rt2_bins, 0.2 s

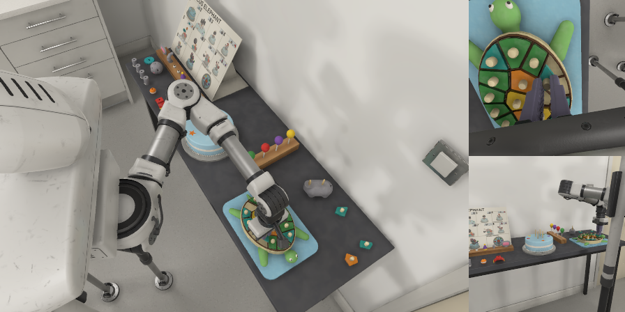R 581 31 859, 0 -1 -100, -90 -44 0, 10. Base. Camera 424 -318 1828, 9 56 -83, 99 -16 0

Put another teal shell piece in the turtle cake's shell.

0 126 124 125 129 127 132 255 128 128 128
